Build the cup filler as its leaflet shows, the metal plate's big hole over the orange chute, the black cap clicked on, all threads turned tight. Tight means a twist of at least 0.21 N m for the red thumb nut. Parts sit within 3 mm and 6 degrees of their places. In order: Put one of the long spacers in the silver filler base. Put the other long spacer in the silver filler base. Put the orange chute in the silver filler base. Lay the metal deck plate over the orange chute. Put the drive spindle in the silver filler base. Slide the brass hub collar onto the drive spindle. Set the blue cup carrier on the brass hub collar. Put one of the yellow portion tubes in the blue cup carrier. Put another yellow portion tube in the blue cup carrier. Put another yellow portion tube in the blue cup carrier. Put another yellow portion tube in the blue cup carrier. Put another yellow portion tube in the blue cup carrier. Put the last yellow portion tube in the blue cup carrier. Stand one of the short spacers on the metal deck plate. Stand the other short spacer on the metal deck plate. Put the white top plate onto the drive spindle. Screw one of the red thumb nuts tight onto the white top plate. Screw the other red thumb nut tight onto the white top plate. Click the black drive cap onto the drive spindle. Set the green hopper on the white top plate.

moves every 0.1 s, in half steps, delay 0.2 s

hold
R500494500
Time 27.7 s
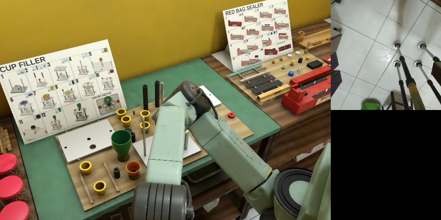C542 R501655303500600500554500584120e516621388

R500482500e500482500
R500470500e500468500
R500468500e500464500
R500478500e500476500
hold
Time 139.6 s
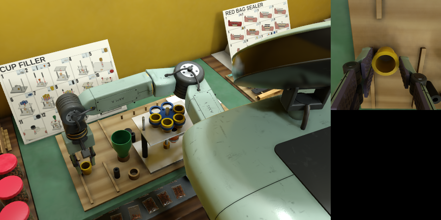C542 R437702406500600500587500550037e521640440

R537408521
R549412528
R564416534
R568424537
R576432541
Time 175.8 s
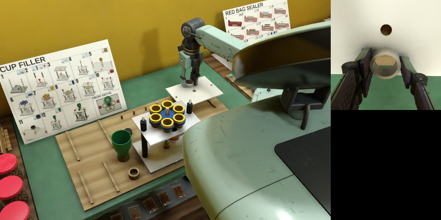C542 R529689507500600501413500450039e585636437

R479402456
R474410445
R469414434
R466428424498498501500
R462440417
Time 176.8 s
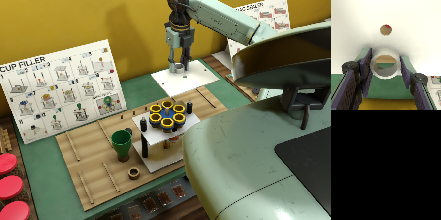C542 R514650473500600501414501450039e587614426

R453490397e493504506
R455502405e493510510
R460518416e492506508
R473530441
R485532469
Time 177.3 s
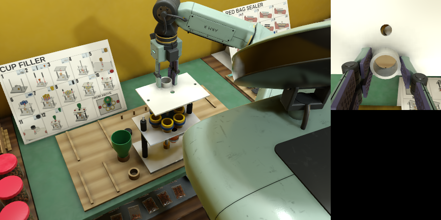C542 R503648448500600501414501450039e586613426

R495524489
hold
hold
hold
R498502501
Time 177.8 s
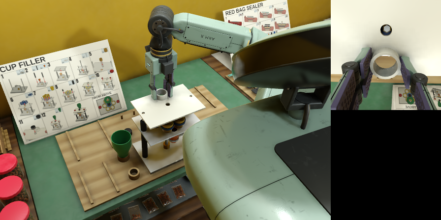C542 R500653442500600500414500450039e586614427

R496504501
R498510501
R500514500
R502518499
R500518500
R500512500
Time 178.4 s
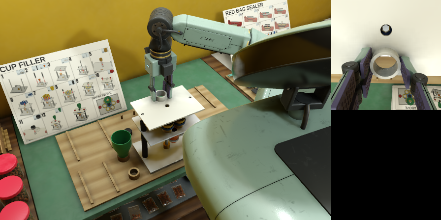C542 R499655442500600500414500450039e586615427

hold
hold
R500510500
R500522500
R500518500
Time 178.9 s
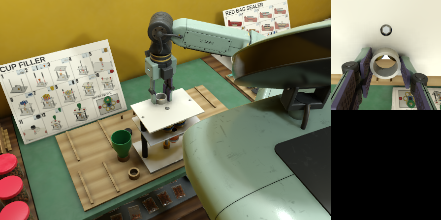C542 R500658442500600500414500450039e587616427

hold
R500500500
hold
R500500500500498500513
hold
R500500500500500500500
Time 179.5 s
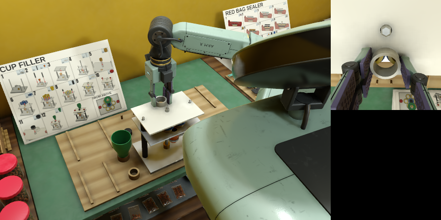C542 R500661442500600500414500450039e587617428

hold
R500496500
R500478500
R502456501
R516442506500494500500
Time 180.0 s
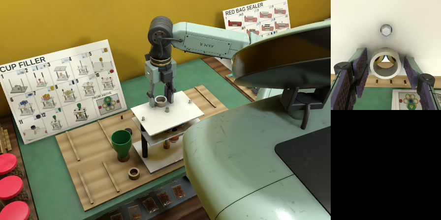C542 R500661442500600500414500449052e587617428

R533440516500486500492
R562464530500464500500
R586492540500440500500
R596516546500424500500e563552487
R593526544499416498500e561532473
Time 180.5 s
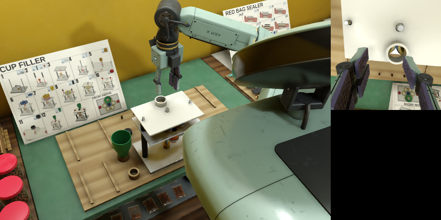C542 R506649445500600500421500439046e590616425

R586534540499414498500e558514461
R579536536499414498500e550516465
R577538537502412499500e548516464
R574538533502412499500e543508461
R571538532502414499500e536510467
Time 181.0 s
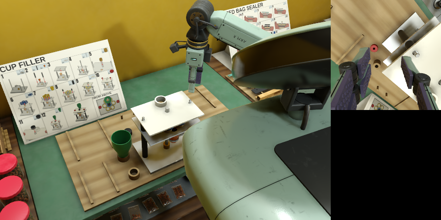C542 R529655456500600499482499402044e606625419

R569538533499414498500e533508468
R569542533500414500500e530522475
R567544531500414500500e528518474
R567548531502414499500e527526478
R567552531502416499500e523516477
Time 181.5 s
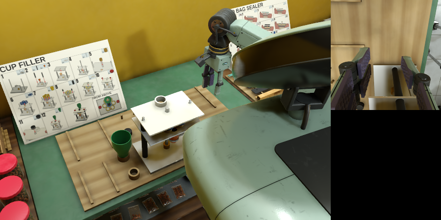C542 R548665465500600500556500417044e616629411

R569562533502416499500e524528481
R567570531501416498500e523546487
R558580528500422500500e521562494
R548588524500434500500
R531580514502458499500
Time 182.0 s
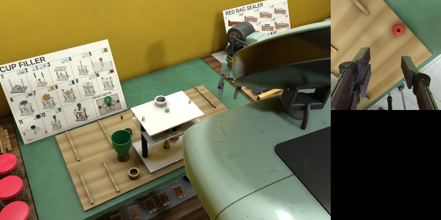C542 R566681474500600500598500479044e622637406

R514560506501482498500
R504534501
hold
hold
hold
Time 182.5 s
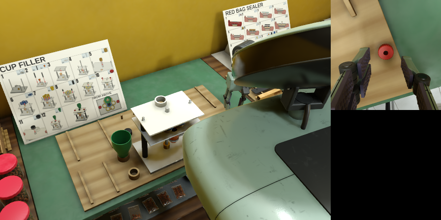C542 R573698477500600500599500512044e625648405

hold
R499512502
R499524502
R499532502
R500532500
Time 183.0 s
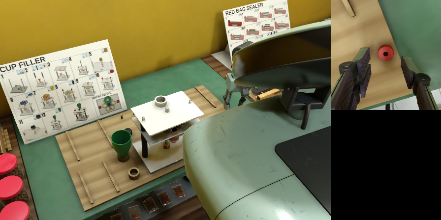C542 R573700477500600500599500512044e625648405

R499532498
R500530500
R500522500
R500510500
R500502500
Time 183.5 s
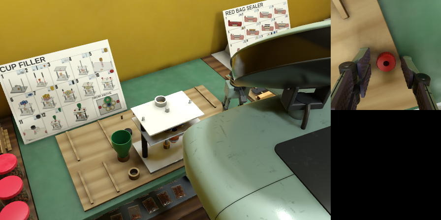C542 R573708478500600500599500512044e626652405

hold
R500500500500498500460
R500500500500498500460
R500500500500500500460
R500500500500500500464
hold
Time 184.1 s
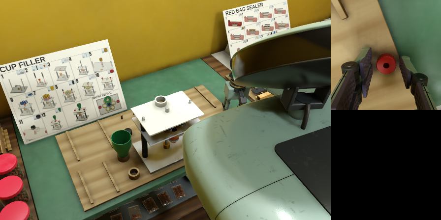C542 R573709478500600500599500513036e626653405

hold
hold
hold
hold
hold
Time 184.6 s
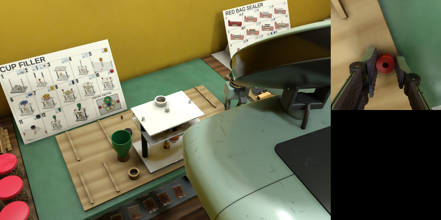C542 R573709478500600500599500513026e626653405

R500476500
R498450499
R495422495500496500500
R488406493500488500500
R480396487500480500500
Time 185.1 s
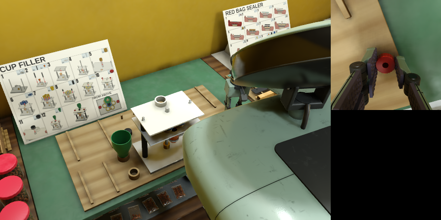C542 R573704477500600500599500513025e625650405

R470394481500474500500
R458398474498470501500e481426499
R445406468498468501500e477424500
R435414460498464501500e476442505
R427426454498462501500
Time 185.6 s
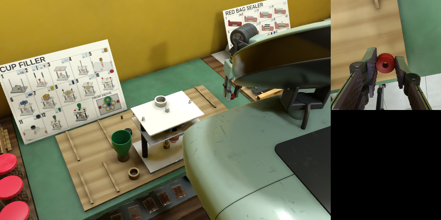C542 R566678473500600500595500531025e622636405

R422438451498462501500
R417446448500460500500
R417458447500460500500
R414468445498462501500
R412474446498462501500e460494542
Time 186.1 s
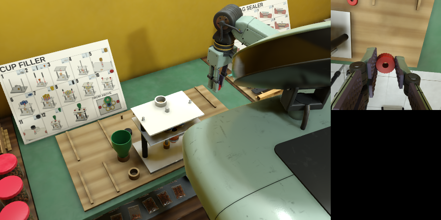C542 R547659461500600500579500561025e616625408

R410478446498462501500e456492543
R405482441500460500500e447484542
R406484439500462500500e442480539
R407486441499464502500e438482538
R405488441499466502500e432480538
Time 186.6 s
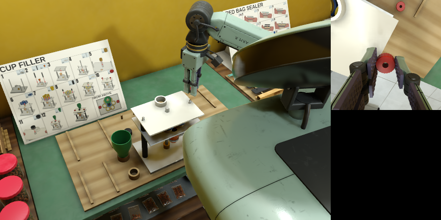C542 R524652446501600500553499585025e604621418

R405492441498468501500e423490544
R404496438500470500500e415494545
R407508443501476502500e412510548
R417518448499480502500e415522546
R442528464e441522533
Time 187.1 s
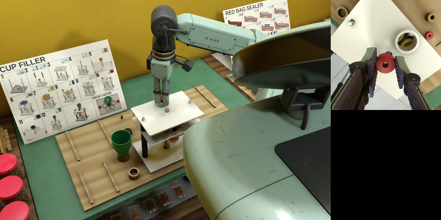C542 R500649430501600500525500597025e585617429

R467534478
R487522491501500502500
hold
hold
hold
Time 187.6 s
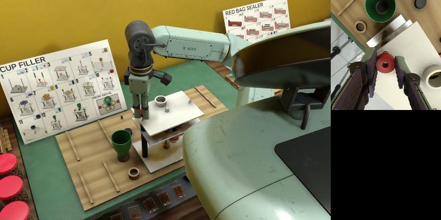C542 R486655421500600500517500599025e571620436

R500504500
R500506500
R500512500
R500516500
R500518500
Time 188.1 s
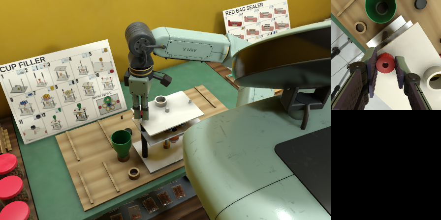C542 R486656421500600500516500599025e572621436

R501516502
R500510500
R500504500
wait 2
R500504500500544500500
R500504500500590500500
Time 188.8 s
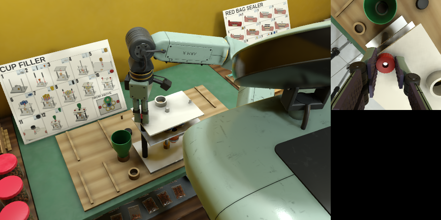C542 R486659421500600500517500599025e572622436

R500504500500610500500e509468481
R500504500500612500500e503496497
R500504500500614500500e501496498
R500504500500614500500e501496498
R498504501500614500500e500500500
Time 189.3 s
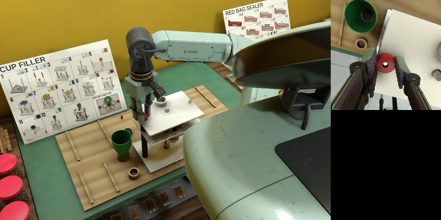C542 R486659421500600500576500565025e574617433

R498504501500612500500e497508505
R498504501500614500500e499504502
R498502501500614500500e501502502
R498502501500616500500e502500499
R498502501501614502500e502500499
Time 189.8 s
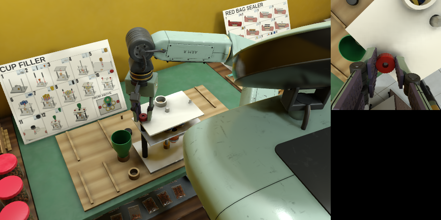C542 R486659421500600500596500471025e574617433

R499502502501614502500e502500499
R499502502500614500500e499504502
R499502502500614500500e497508505
R499502502501616502500e501496498
R499502502501614502500e501496498
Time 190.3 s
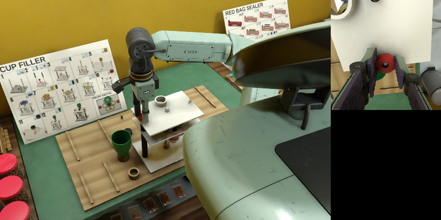C542 R486659421500600500527500404025e574617433

R499502502500612500500e498502501
R499502504500612500500e498502501
R499502504500614500500e500500500
R499502504502614499500e500498500
R499502504502614499500e501496498
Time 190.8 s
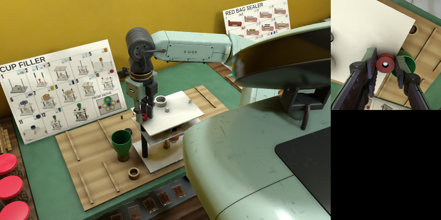C542 R486659421500600499433500426025e574617433

R501502504502614499500e501498498
R501502504500614500500e499504502
R501502504500612500500e497508505
R501502502502612499500e501494498
R501502502502614499500
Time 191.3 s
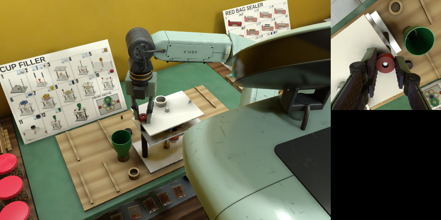C542 R486660421500600500402500518025e574617433

R501502502500606500500e506478486
R501502502500570500500e502500499
hold
hold
hold
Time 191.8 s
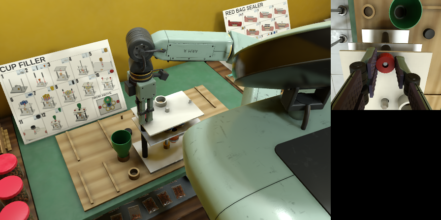C542 R486660421500600500450500586025e575614432

R501502502500502500510
hold
hold
hold
R500498500500490500500
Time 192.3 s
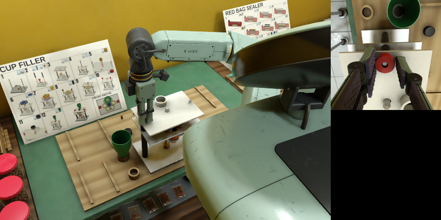C542 R486660422500600500454500589032e575614432

R500500500500476500500
R500500500500450500500
R500500500500418500500e485546527
R500500500500396500500
R499502498500388500500e480548526
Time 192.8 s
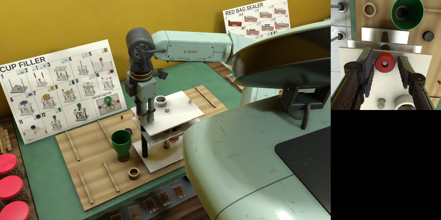C542 R486660422500600500439500579035e574617433

R500502500502390499500e489520511
R500500500502388499500e498500501
R500500500500388500500e499498498
R500500500499386498500e498500501
R500500500500390500500e499496498
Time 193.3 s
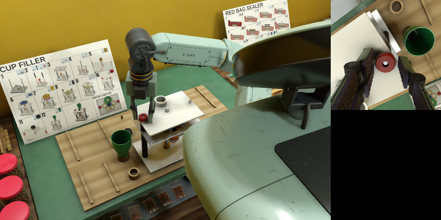C542 R486660421500600500400500495035e571626438

R500500500500390500500e500500500
R502500499500388500500e502504501
R500500500500388500500e502498499
R500500500500388500500e500498500
R500500500500388500500e498502501
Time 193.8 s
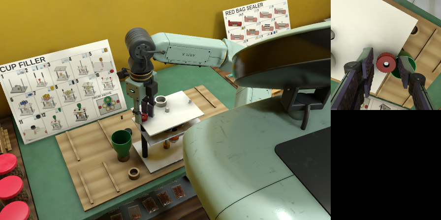C542 R486660421500600500452500413035e571626438

R500500500500390500500e501498498
R500500500500390500500e502500499
R500500500500390500500e498500501
R500500500500390500500e500498500
R500500500500388500500e500500500
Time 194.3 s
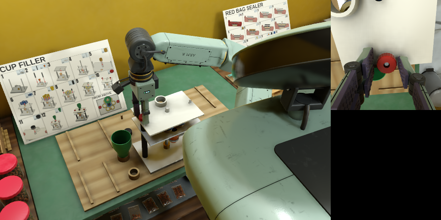C542 R486660421500600500548500413035e571626438

R500500500500388500500e500502500
R500500500500388500500e501496498
R500500500500390500500e500498500
R500500500500388500500e497506503
R500500500500386500500e499504502
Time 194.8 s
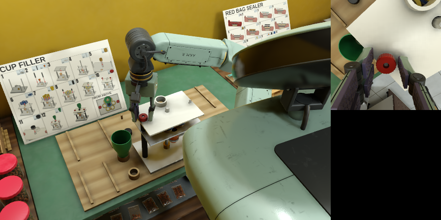C542 R486660421500600500599500483035e571626438

R500500500500386500500e499496498
R500500500500386500500e498500501
R500500500500390500500e495512505
R498500501500388500500e493512506
R500500500502414499500
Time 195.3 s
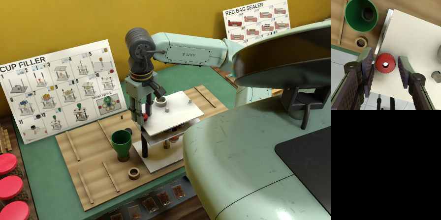C542 R486660421500600500559500581035e571626438

R500500500502454499500
hold
hold
R500500500500502500486
hold
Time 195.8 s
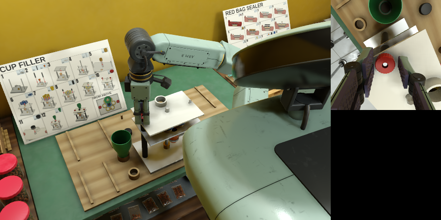C542 R486660422500600500502500600035e569629440

hold
hold
hold
hold
R500500500500522500500
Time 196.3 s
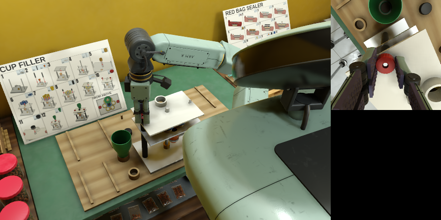C542 R486660421500600500503500600026e569629440

R500500500500564500500e516464483
R500500500500596500500
R500500500500604500500
R500500500500608500500
R500500500500608500500e510472483
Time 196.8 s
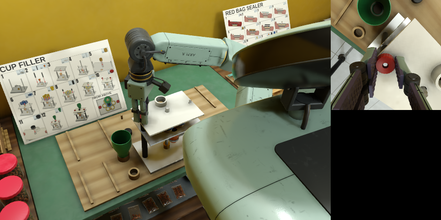C542 R486660421500600500541500591025e572623437

R500500500500610500500e503494495
R500500500500608500500e501504502
R500500500501606502500e501504502
R498500501501608502500e497504503
R498500501500608500500e500500500
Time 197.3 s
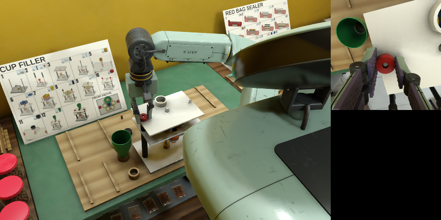C542 R486660421500600500596500527025e574617433

R498498501500608500500e499496498
R498498501500608500500e501502502
R498498501501608502500e500500500
R498498501501606502500e501496498
R497498503500608500500e498500501
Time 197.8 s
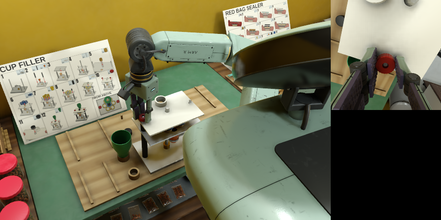C542 R486660421500600500570499428025e574617433

R497498503500608500500e495508505
R499498502502610501500e499498498
R499498502502610501500e501496498
R499498502502610501500e499504502
R499498504500608500500e499496498
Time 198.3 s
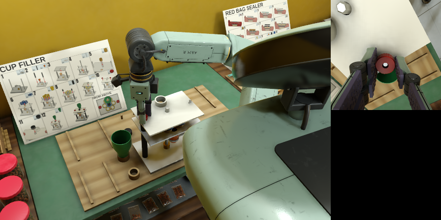C542 R486660421500600499481500402025e574617433

R499498504500608500500e501494496
R499498504502610499500e498500501
R499498504502608499500e499496498
R499498504502608499500e501494498
R501498504502610499500e498502501
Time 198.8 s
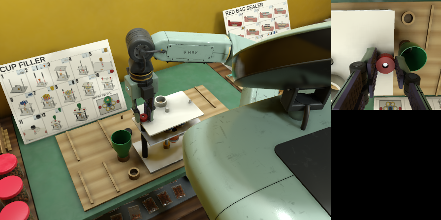C542 R486660421500600499408500461025e574617433

R501498504502610499500e497506503
R501498504502610499500e499496498
R501498502502608499500
R501498502500606500500e509466479
R501498502500586500500e502488493
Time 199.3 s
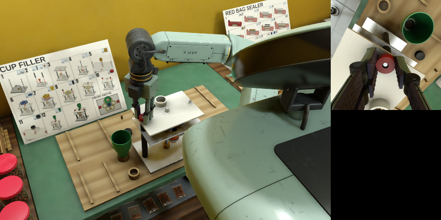C542 R486660421500600500416500555025e574617433

R501498502500544500500
hold
hold
R501498502500500500510
hold
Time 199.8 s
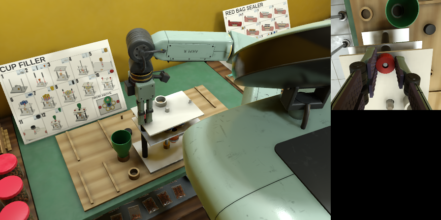C542 R486660421500600500459500591025e575614431

hold
hold
R500500500500498500500
R502500499500484500500
R500502500500466500500
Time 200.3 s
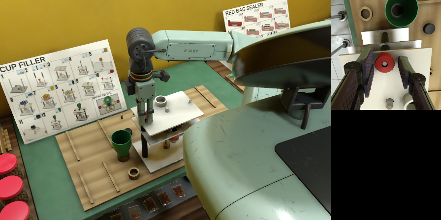C542 R486660422500600500460500591036e575614431

R499502498499434498500e486540525
R500502500501404498500
R500502500502390499500
R500500500500388500500e488532518
R500500500500388500500e493518510
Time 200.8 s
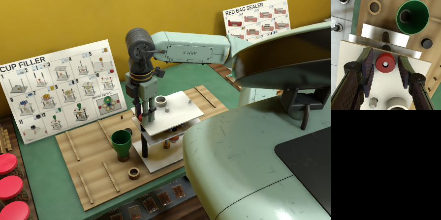C542 R486660422500600500423500564036e573621435

R500500500500388500500e497506503
R500500500500388500500e501496498
R500500500500388500500e498500501
R500500500500386500500e499504502
R500500500500386500500e501496498
